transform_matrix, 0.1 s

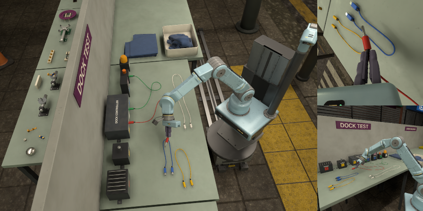R 684 -44 89, 44 52 -73, 31 -86 -42, 5. Base. Camera 1163 558 1297, -37 -52 -77, -78 62 -5
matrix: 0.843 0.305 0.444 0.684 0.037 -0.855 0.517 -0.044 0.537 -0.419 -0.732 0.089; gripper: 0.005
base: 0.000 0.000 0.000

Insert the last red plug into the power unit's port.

matrix: 0.877 0.097 0.470 0.710 -0.178 -0.845 0.505 -0.026 0.446 -0.527 -0.724 0.093; gripper: 0.000
